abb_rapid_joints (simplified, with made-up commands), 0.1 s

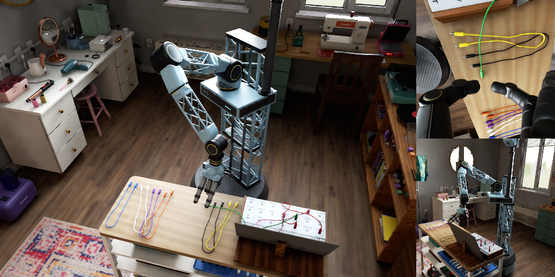R joints -6 60 50 116 96 -43 -92, 491 426 138, 11 6 -99, 91 40 13, 20, tips 0 -23 158, 30 122 159, 0 21 160, -30 124 157. Torso joints 613. Base. Camera 1189 1318 1410, -46 -62 -63, -80 60 0
MoveAbsJ [-5.9,60.4,50.2,116.4,95.8,-42.7,-91.8], v10, fine, tool0;
g_MoveTo 20.4;
Set_thumb [0.0,-23.0,158.1];
Set_index [30.3,122.1,159.4];
Set_middle [0.0,20.7,160.2];
Set_ring [-30.3,124.2,157.3];
Set_torso [612.7];
Set_base [0.0,0.0,0.0];

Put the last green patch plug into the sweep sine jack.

MoveAbsJ [-6.2,64.3,45.9,115.5,88.7,-40.0,-91.5], v400, fine, tool0;
g_MoveTo 20.0;
Set_thumb [0.0,-23.3,158.0];
Set_index [30.3,125.5,156.0];
Set_middle [0.0,20.4,160.1];
Set_ring [-30.3,124.5,157.0];
